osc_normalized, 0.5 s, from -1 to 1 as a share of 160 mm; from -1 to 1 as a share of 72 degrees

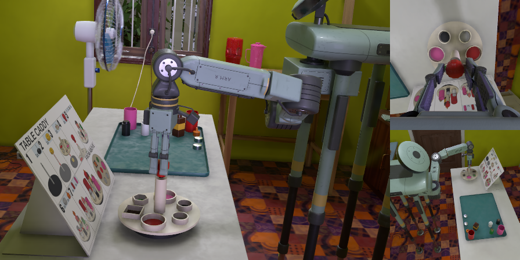R 622 403 974, 0 0 -100, 20 98 0, 46. Base. Camera 606 1415 1401, -6 -95 -31, -100 4 7

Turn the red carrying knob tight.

[0.000, 0.000, 0.000, 0.000, 0.000, 0.005, 0.90, 0.000, 0.000, 0.000]
